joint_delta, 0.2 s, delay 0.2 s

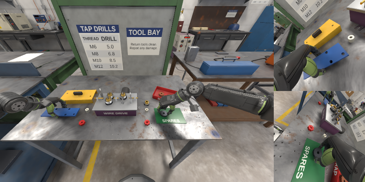R joints 91 57 -99 105 110 -50 -39, 447 -162 861, 1 0 -100, 21 98 0, 20, tips 15 22 124, 14 70 125, 7 44 68, -10 40 61, -21 40 55. L joints 86 90 -92 108 74 -49 24, 449 456 870, 1 -1 -100, -100 -2 -1, 52, tips 14 -13 124, 23 -80 126, 6 -80 126, -10 -43 56, -22 -41 51. Torso joints 340. Base. Head 0 40. Camera 107 1 1318, 76 0 -64, 0 -100 0

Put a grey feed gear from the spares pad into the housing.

R537487526504513461539485t502526493i504474492m500500496r500501496l500502497 L501501501501501499500485t502470493i499514498m500516496r500500500l500500500 B500500500
